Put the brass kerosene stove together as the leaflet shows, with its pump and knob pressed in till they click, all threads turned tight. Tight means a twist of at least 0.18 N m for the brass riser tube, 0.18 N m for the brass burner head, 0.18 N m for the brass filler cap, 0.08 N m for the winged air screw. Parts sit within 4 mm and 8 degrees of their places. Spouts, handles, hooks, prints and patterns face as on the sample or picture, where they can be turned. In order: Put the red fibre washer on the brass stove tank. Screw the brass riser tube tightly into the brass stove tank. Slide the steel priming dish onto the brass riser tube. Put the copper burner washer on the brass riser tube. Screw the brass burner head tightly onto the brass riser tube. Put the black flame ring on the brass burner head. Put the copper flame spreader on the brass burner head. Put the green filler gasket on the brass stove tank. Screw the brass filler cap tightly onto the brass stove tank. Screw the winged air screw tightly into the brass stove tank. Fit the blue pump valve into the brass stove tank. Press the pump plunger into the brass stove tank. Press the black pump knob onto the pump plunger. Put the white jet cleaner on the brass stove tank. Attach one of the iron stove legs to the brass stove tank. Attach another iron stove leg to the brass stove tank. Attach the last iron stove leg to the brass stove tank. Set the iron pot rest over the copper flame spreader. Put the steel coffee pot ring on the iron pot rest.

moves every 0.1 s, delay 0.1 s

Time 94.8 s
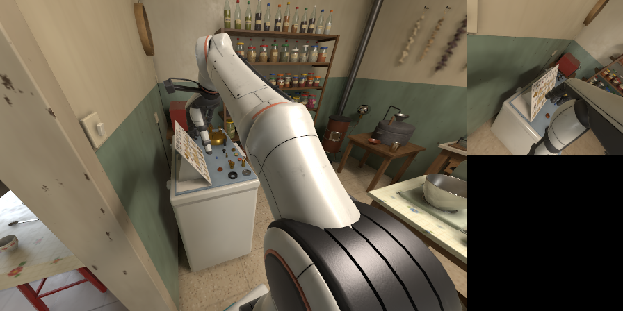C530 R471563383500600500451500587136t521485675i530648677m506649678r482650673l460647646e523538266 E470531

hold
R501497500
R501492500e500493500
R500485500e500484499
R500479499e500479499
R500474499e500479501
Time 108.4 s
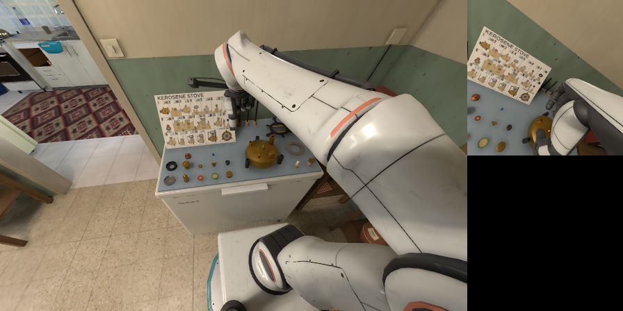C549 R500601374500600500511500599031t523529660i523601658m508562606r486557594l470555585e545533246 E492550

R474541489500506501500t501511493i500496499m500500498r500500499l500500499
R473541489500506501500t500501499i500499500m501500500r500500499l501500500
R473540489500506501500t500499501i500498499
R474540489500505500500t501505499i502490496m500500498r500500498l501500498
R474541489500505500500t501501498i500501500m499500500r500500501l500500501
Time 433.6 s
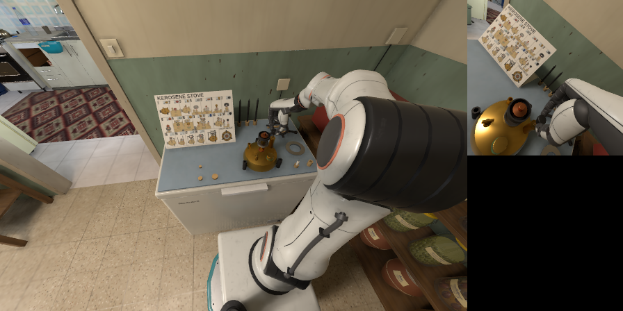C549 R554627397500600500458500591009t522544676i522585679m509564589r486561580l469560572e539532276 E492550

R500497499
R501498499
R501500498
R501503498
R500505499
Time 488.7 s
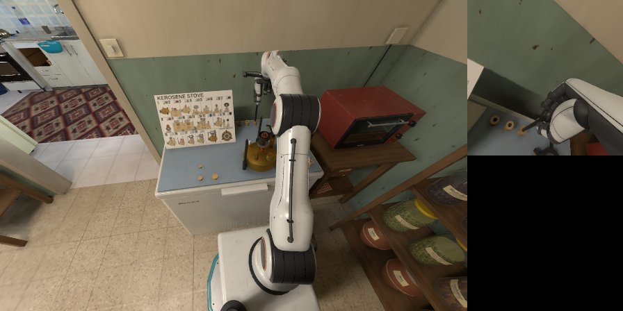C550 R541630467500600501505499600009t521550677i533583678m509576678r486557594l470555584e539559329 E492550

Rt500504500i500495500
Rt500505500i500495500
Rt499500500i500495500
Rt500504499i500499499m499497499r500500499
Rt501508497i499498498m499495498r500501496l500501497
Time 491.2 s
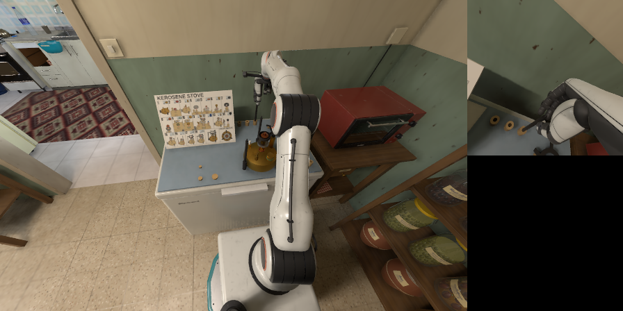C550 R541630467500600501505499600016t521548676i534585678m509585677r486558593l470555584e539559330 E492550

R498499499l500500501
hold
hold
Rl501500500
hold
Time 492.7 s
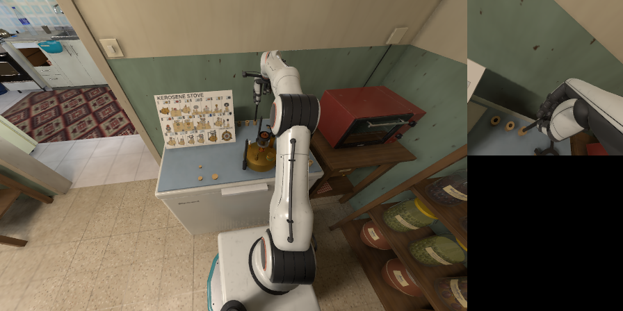C550 R540630467500600501505499600002t522554676i533575677m509580678r486557591l470556582e539559330 E492550

Rt500505498r500500496l501501496
Rt500504499i500499500r499500496l501501496
Rr499500496
Rr500501496l500501497
Rr500501496l500501497
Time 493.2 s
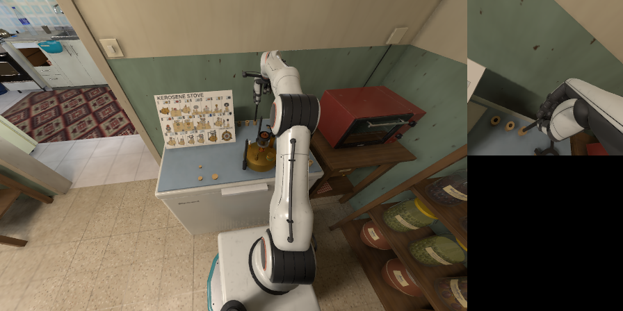C550 R540630467500600501505499600001t522554676i533574677m509579677r486557585l470557577e539559330 E492550

R500496498
R500492498t499505499r499501496l500501497
R500488498
R500485497
R501481495t500506498i499498499m500495498r500502499l500501499
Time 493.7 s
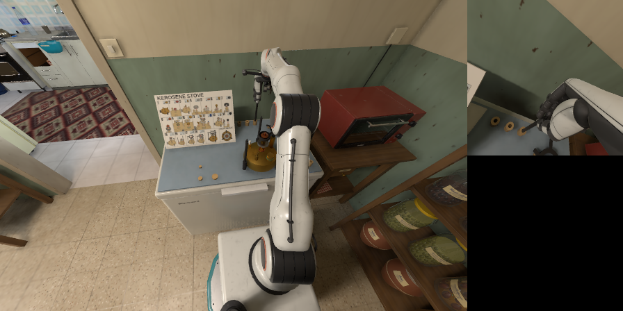C550 R540626466500600501505499600001t522555676i533574677m509579677r486559581l469559573e539558329 E492550

R503476492t500507498r500502499
R504472488t500508497i499497499m500494498r500502499
R505470484m499494498
R506469479t500508497
R508468474500501500500
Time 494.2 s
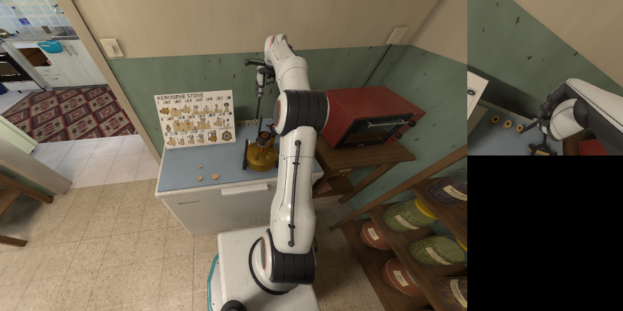C550 R543612460501600501505499600000t522555676i533574677m509579678r486560580l469559572e540551322 E492550

R510467469
R511468464
R513471459499501500500
R514472455
R515474452500501500500
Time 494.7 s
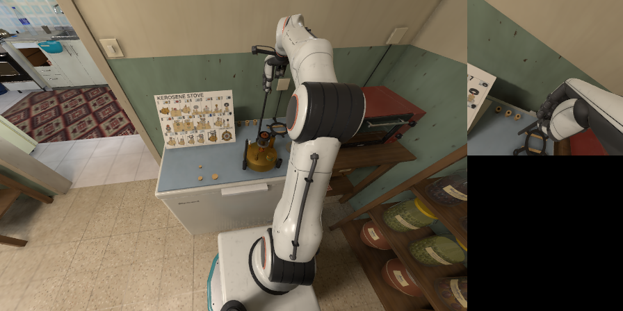C550 R549596440500600502507498600000t522555676i533574677m508579678r486560580l469559572e540539302 E492550

R516476450500501500500
R516480449499501500500
R516483450499501500500t499508498m500494497
R515487451499501500500
R516491451
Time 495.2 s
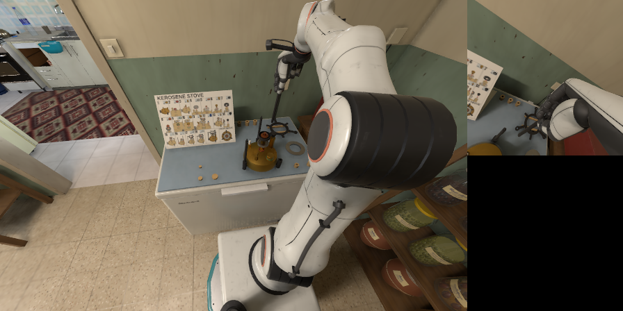C550 R557586414500600504509496599000t522555676i533574677m509579678r486560580l469559572e538531276 E492550

R515497453498501500500
R514503457499501500500
R513509461499501500500
R512515464
R510519469499501499500
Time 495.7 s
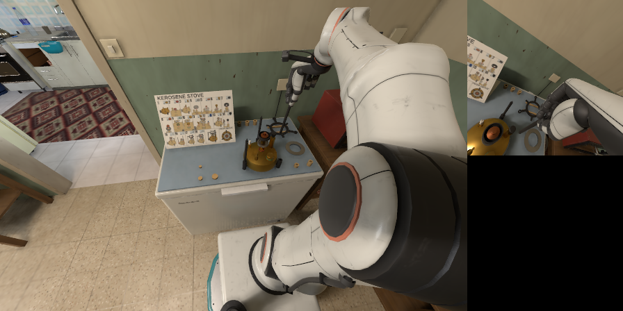C549 R564589392500600504511496599000t522555676i533574677m509579678r486560580l469559572e533531257 E492550

R508521474
R507522479499501500500
R506522484
R504521488
R502519492t498508497m500493497
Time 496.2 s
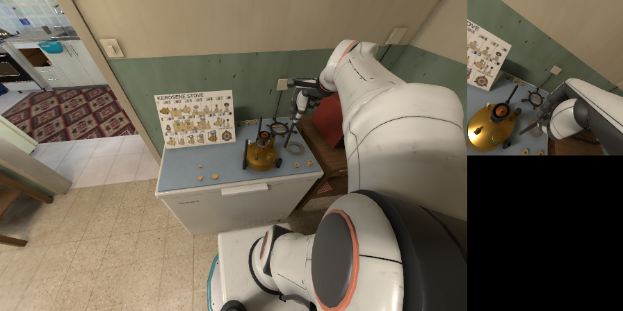C549 R567601381500600504512496599000t522555676i533574677m509579678r486560580l469559572e529533249 E492550

R502516495
R502514497
R501512498
R500510499
R500507499
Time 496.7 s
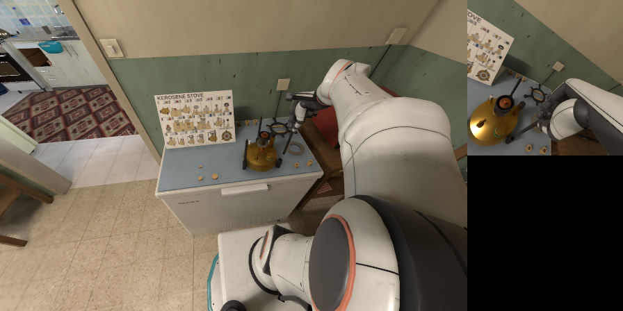C549 R568608379501600504512496599000t521555676i533573677m509579678r486560580l469559572e528533249 E492550

R500506500
R500505500
R500503500
R500501499
hold
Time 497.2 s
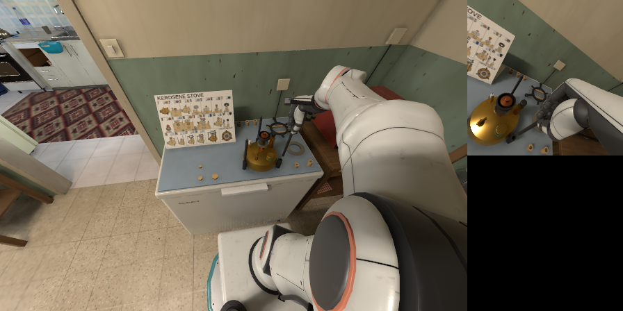C549 R567611379501600504512496599000t521555676i533573677m509579678r486560580l469559572e529533249 E492550

hold
R500499500
hold
hold
hold
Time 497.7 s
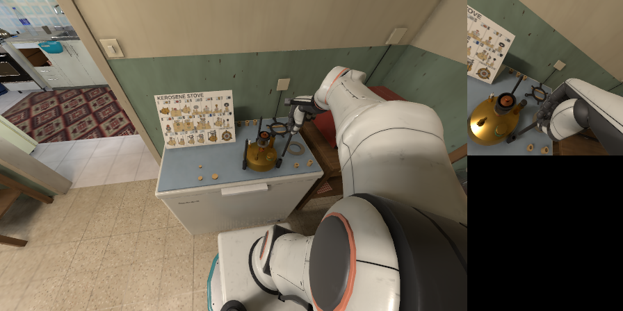C549 R567611379501600504512496599000t521555676i533573677m509579678r486560580l469559572e529533249 E492550

Ri500499500m499492496
hold
hold
hold
hold
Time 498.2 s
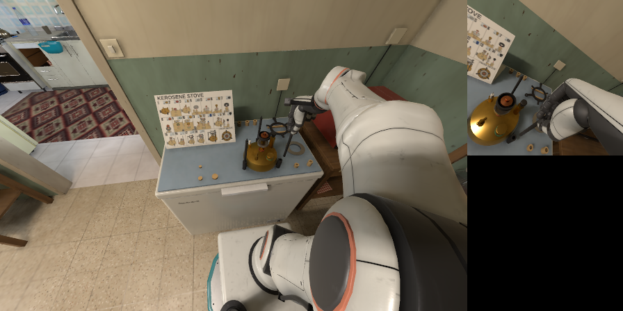C549 R567611379501600504512496599000t521555676i533574677m508579678r486560580l469559572e529533249 E492550

R500500500
hold
hold
hold
hold
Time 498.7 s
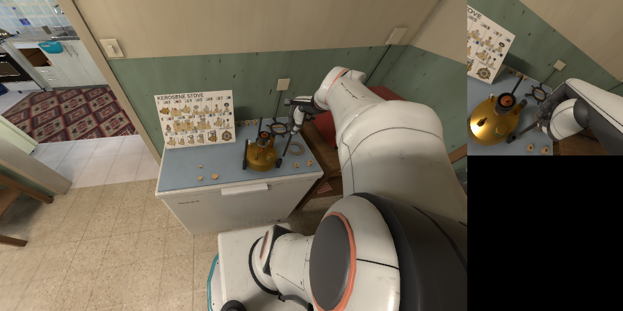C549 R567611379501600504512496599000t521555676i533574677m508579678r486560580l469559572e529533249 E492550

R498499498
R497499496
R496499495
R496500496
R496500496
